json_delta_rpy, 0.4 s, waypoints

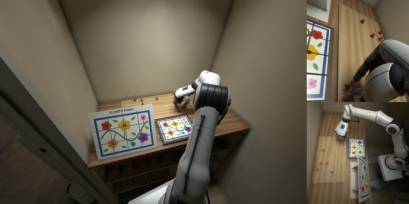R 574 -338 920, 0 0 -100, 58 81 0, 5, tips 22 47 177, 22 85 178, 9 62 106, -14 57 94, -31 56 85. Base. Camera 21 121 1517, 72 -30 -62, -39 -92 0

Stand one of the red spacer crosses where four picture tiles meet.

{"arm": {"position": {"x": 0.0, "y": -0.2, "z": -21.9}, "rotation": {"roll": 0.1, "pitch": 0.1, "yaw": 1.0}, "thumb": {"thumb_x": -0.1, "thumb_y": 0.0, "thumb_z": -0.1}, "index": {"index_x": -0.5, "index_y": 1.1, "index_z": 0.4}, "middle": {"middle_x": -0.1, "middle_y": -0.1, "middle_z": -0.5}, "ring": {"ring_x": 0.0, "ring_y": 0.2, "ring_z": 0.0}, "little": {"little_x": 0.9, "little_y": -0.1, "little_z": 0.1}}}
